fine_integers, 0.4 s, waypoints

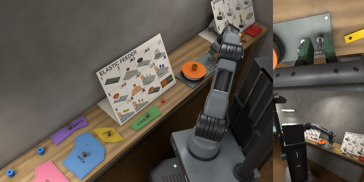R -215 -535 878, 17 -30 -94, -86 -50 1, 25. Base. Camera 512 536 1906, -15 -64 -75, -97 23 0
-21492,-53533,87777,25373,-14542,4457,2464,0,0,0

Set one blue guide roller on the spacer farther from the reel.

-16870,-49320,92623,25388,-14690,4519,4364,-51,0,4
